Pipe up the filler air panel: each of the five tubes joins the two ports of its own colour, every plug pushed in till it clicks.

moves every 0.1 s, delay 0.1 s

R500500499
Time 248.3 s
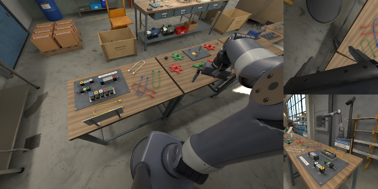C557 R589608336501600500408501538110e554525263 E522557

E510500
E535500
E569500
E599500
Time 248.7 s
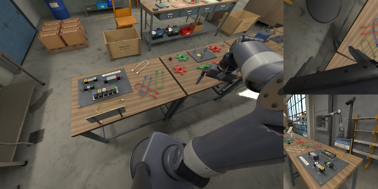C557 R601608324501600500413501550110e558525255 E530557

E615500
E614500
E594500
E560500
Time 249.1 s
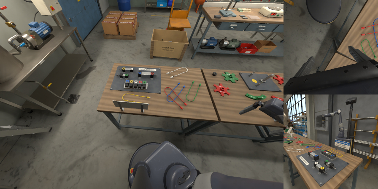C557 R632608266501600500446501584110e563525225 E557557

hold
hold
hold
hold
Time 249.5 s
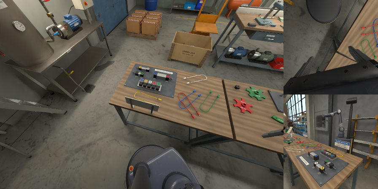C557 R635608252501600500455501589110e562525219 E563557

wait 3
B496503498
B488510494
B479517489
R497498500 B471524485
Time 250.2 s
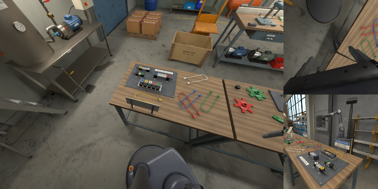C557 R635608252500600500455500589110e559525219 E563557

B463530482
B458535479
B454538477
B452540475
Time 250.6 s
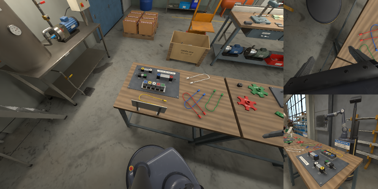C557 R635608252500600500455501589110e558525219 E563557

B451540475
B451541475
B454539476
B458535478
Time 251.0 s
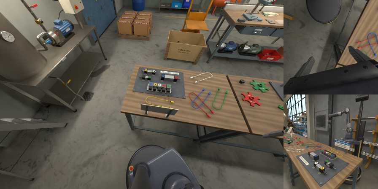C557 R636608252501600500455501589110e559525219 E563557

B463531481
B470525485
B478518489
B486511493
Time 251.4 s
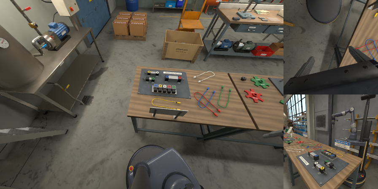C557 R636608252501600500455501589110e561525219 E563557

B494504497
B493503497
B485508494
B474514489
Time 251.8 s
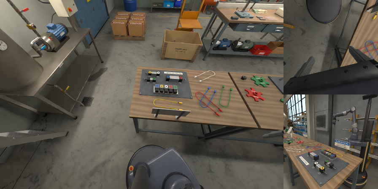C557 R635608252500600500455501589110e559525219 E563557

B465519485
B457524481
B451528478
B447529477
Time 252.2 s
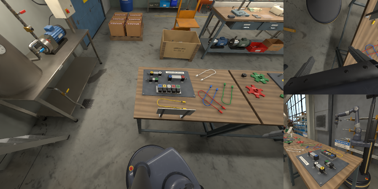C557 R635608252500600500455500589110e558525219 E563557

B445530476
B443531475
B445531476
B449529478
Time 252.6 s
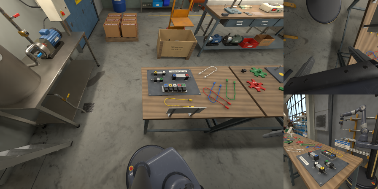C557 R636608252501600500455501589110e559525219 E563557

B453526480
B459522482
B468517486
B478512490
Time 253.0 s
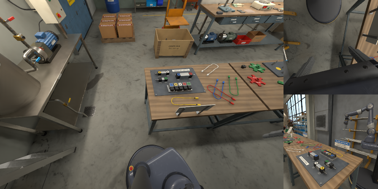C557 R636608252501600500455501589110e561525219 E563557

B488507495
B495504498
B493506496
B485514492
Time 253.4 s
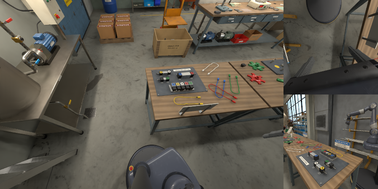C557 R635608252501600500455501589110e561525219 E563557

B476523487
B469530484
B463535480
B458540477
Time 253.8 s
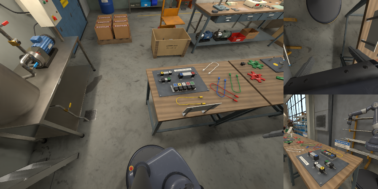C557 R635608252500600500455500589110e561525219 E563557

B455543476
B453545475
B454545475
B457543476
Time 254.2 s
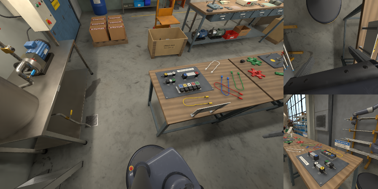C557 R635608252500600500455501589110e559525220 E563557

B460539478
B464534481
B470528484
B478521488
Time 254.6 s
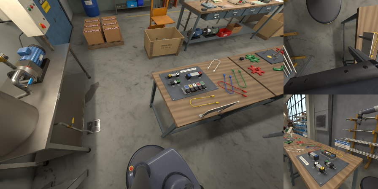C557 R636608252501600500455501589110e561525219 E563557

B485514492
B494506496
B497506497
B496514494
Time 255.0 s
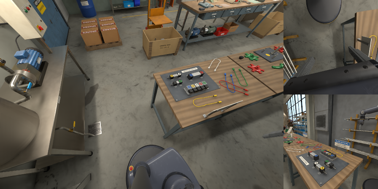C557 R636608252501600500455501589110e562525219 E563557

B491526489
B488537484
B485546480
B483553477
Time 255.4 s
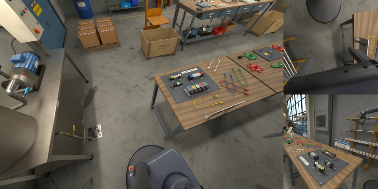C557 R635608252500600500455500589110e560525221 E563557

B481558475
B481561474
B481562473
B481560474
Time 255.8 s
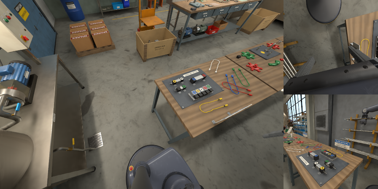C557 R635608252501600500455501589110e559525221 E563557

B482555476
B484550478
B487543481
B489533486
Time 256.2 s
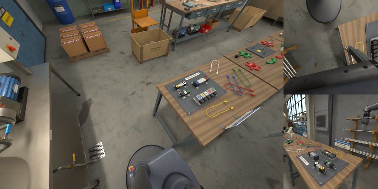C557 R636608252501600500455501589110e561525220 E563557

B492522490
B496511495
B499506497
B498512495
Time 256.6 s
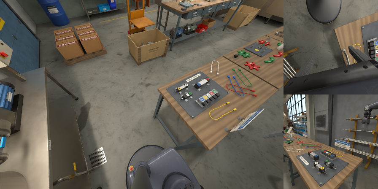C557 R636608252501600500455501589110e562525219 E563557

B496523491
B494535487
B493545482
B492552479
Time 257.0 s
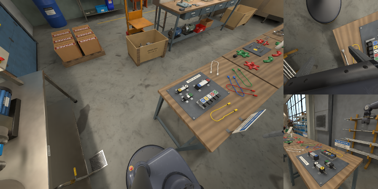C557 R635608252500600500455500589110e560525221 E563557

B491557477
B490561476
B490563475
B490563474
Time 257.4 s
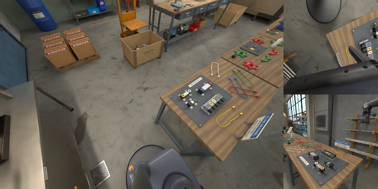C557 R635608252500600500455500589110e560525222 E563557

B491559476
B492555477
B493548481
B494540484
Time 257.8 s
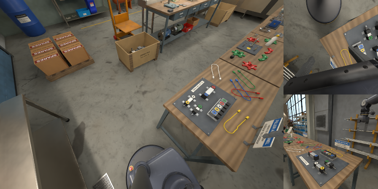C557 R635608252501600499455501589110e561525220 E563557

B495529488
B497517493
B498507497
B497507497
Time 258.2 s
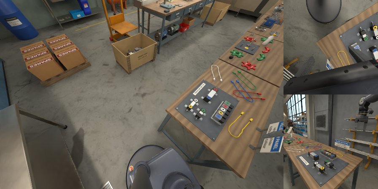C557 R636608251501600499455501589110e562525218 E563557

B494516493
B489528489
B485538484
B482546481
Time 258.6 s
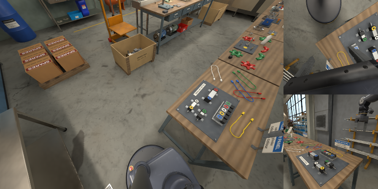C557 R635608252500600500455500589110e560525220 E563557

B480553478
B479556477
B478560475
B477561474
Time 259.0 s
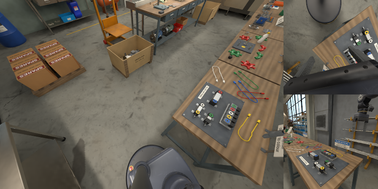C557 R635608252500600500455500589110e559525221 E563557

B478558475
B479555477
B481549480
B485540483
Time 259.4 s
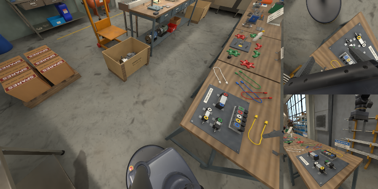C557 R636608252501600499455501589110e560525220 E563557

B488532486
B492522491
B495512495
hold
